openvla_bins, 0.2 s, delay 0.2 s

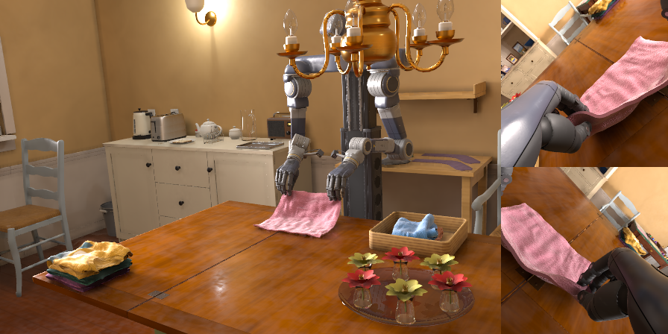R 157 101 2038, -9 100 -1, -42 -5 -90, 0, tips 14 48 121, 22 59 126, 2 57 124, -13 52 122, -28 54 110. L 318 114 1916, -9 100 -1, 73 7 68, 0, tips 15 -49 120, 21 -61 126, 5 -58 125, -12 -52 122, -28 -54 109. Base. Camera 1362, -7 -98 -19

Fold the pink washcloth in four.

129 129 129 128 128 128 0 128 128 128 128 128 128 128 128 128 128 128 128 128 128 128 128 129 130 128 128 128 0 128 128 128 128 128 128 128 128 128 128 128 128 128 128 128 128 128 128
